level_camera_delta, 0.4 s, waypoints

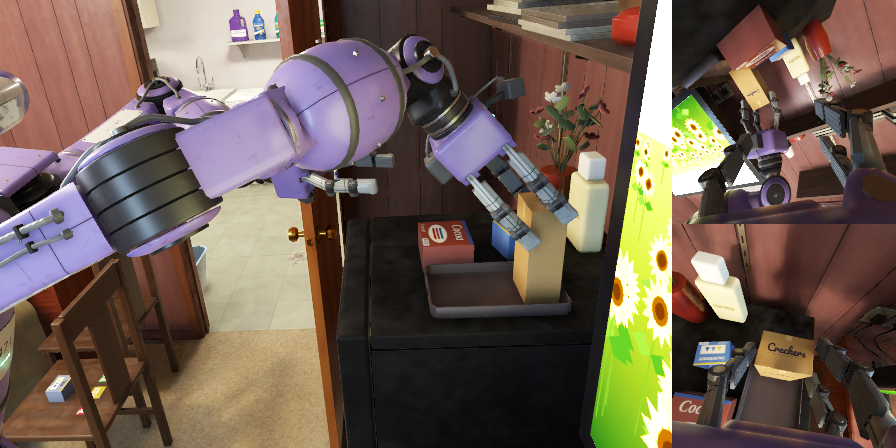R 238 288 632, 65 76 -5, -7 0 -100, 80. L 40 255 770, 94 -1 -33, 31 -28 91, 94. Camera 1565, -4 41 91, 100 9 0

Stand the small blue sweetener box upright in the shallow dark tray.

R427447478 L556521496494479538498
